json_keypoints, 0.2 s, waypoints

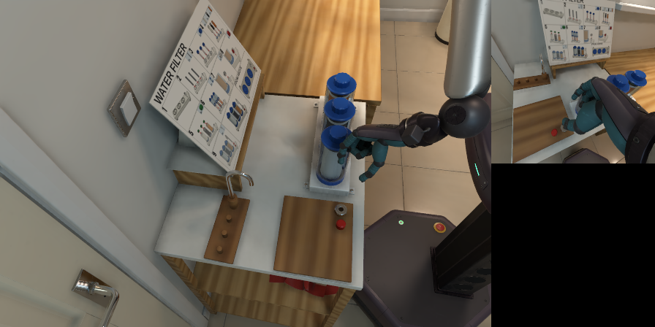R 395 94 216, 30 35 -89, 77 -64 0, 29, tips 15 16 124, 15 77 126, 6 43 74, -10 40 66, -22 39 59. Base. Camera 484 546 868, 19 -54 -82, -98 -20 -9
{"arm": {"points": [359.5, 51.5, 322.8, 376.4, 109.7, 216.3, 413.9, 78.3, 216.4], "thumb": [15.3, 16.2, 124.2], "index": [15.2, 77.2, 125.5], "middle": [6.3, 43.1, 74.3], "ring": [-10.0, 40.2, 65.5], "little": [-21.6, 39.1, 59.1]}, "base": [0.0, 0.0, 0.000]}

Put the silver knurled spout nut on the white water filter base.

{"arm": {"points": [357.6, 55.7, 254.8, 374.8, 114.8, 148.8, 413.1, 82.7, 148.9], "thumb": [15.3, 15.1, 124.1], "index": [15.2, 78.3, 125.5], "middle": [6.3, 43.7, 75.2], "ring": [-9.9, 40.3, 66.6], "little": [-21.4, 39.1, 59.1]}, "base": [-0.1, -0.1, 0.000]}
